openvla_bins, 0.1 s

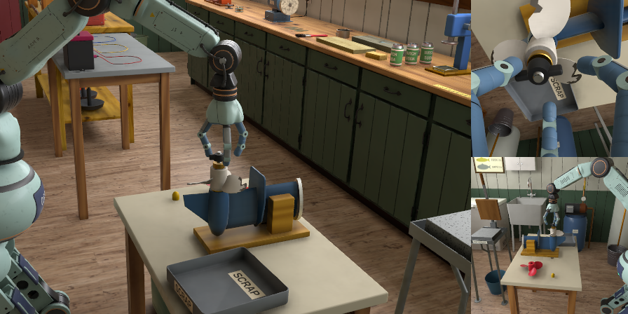R -29 -7 1493, -2 93 37, 93 15 -34, 67, tips 0 -41 147, 36 21 147, -36 21 146. Base. Camera 796, 3 -93 -36

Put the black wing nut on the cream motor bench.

125 127 130 129 111 122 98 128 128 128 132 129 128 124 130 128 128 128 128
